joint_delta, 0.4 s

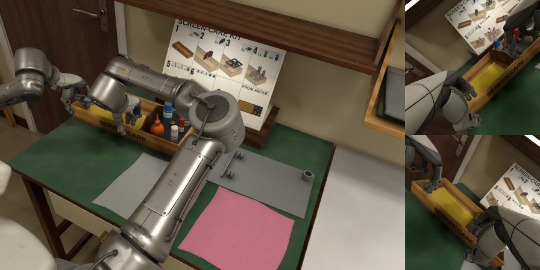R joints 110 37 -86 93 -104 71 -102, 615 61 115, 3 0 -100, 99 11 3, 40, tips 14 23 134, 26 78 136, 7 78 136, -11 43 71. L joints 51 58 -25 125 58 -96 49, 624 253 115, 3 0 -100, -98 19 -3, 40, tips 14 -23 134, 25 -79 136, 7 -78 135, -11 -43 71. Torso joints 499. Base. Camera -63 -428 800, 72 24 -65, 39 -92 9

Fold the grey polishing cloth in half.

R484614482609493482505499t500500500i500500500r500500500 L550420426529453452584501t500500500i500500500m500500500r500500500 T501
